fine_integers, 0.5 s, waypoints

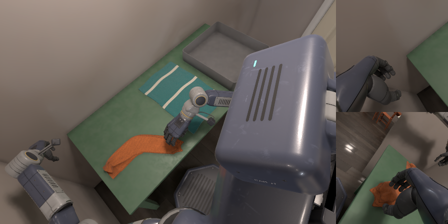R 295 -79 880, 4 13 -99, 23 96 14, 46, tips 15 16 124, 21 77 126, 4 77 125, -12 78 122, -27 80 109. L 710 280 944, 0 0 -100, -96 28 0, 39, tips 15 -20 125, 21 -74 125, 4 -73 125, -13 -74 121, -28 -76 109. Base. Camera 109 167 1707, 32 -36 -87, -84 -54 -8
29530,-7885,87997,3707,30868,2108,4614,1514,1619,12415,2095,7721,12557,431,7745,12497,-1231,7765,12170,-2743,7981,10927,71021,28048,94352,-18850,25130,70,3858,1517,-1988,12475,2131,-7354,12548,363,-7337,12531,-1257,-7389,12145,-2795,-7589,10941,0,0,0

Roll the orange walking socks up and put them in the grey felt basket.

30974,-6569,84285,3840,30953,2212,4628,1502,1640,12438,2155,7708,12571,464,7689,12544,-1230,7743,12174,-2739,8033,10925,71031,28028,94316,-18853,25121,78,3841,1534,-1987,12480,2128,-7328,12509,361,-7330,12485,-1254,-7394,12141,-2791,-7606,10941,-16,1,1
